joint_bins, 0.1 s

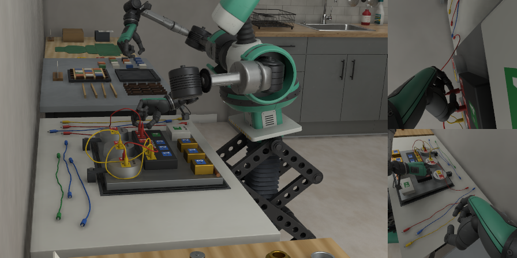R joints 100 87 -64 99 121 -99 -9, 395 -371 264, -40 15 -90, 76 61 -24, 11, tips 17 28 107, 17 66 108, 6 43 74, -10 40 66, -21 39 60. L joints 101 16 -112 126 17 -106 52, 453 18 86, 60 60 -53, -74 66 -9, 1, tips 18 -35 106, 19 -56 108, 6 -45 64, -10 -43 57, -21 -42 52. Torso joints 194. Base. Camera 766 1971 680, -24 -93 -29, -97 24 4

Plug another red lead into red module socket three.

128 128 128 128 128 128 128 30 128 128 128 128 128 128 128 128 128 128 128 128 128 128 128 128 128 128 128 128 128 128 0 128 126 127 128 130 127 128 128 128 128 127 127 128 128 128 128 128 128 128
